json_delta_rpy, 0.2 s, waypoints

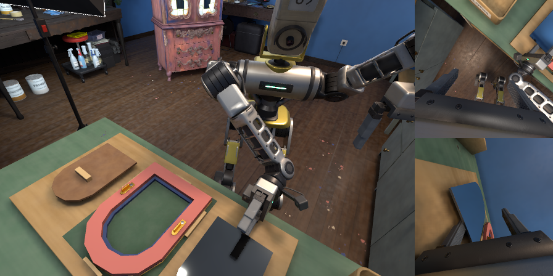R 620 -71 869, 90 -41 -14, 12 -6 99, 78. L 486 186 1067, 0 0 -100, 0 -100 0, 110. Base. Camera 860 -122 1333, -76 -12 -64, -19 98 4

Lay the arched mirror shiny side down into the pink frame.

{"right": {"rotation": {"roll": 0.0, "pitch": 0.0, "yaw": 0.1}, "grip": 0.34}, "left": {"position": {"x": 0.0, "y": 0.0, "z": -0.1}}, "base": {"forward": -0.3, "left": 0.0, "turn_left": 0.0}}
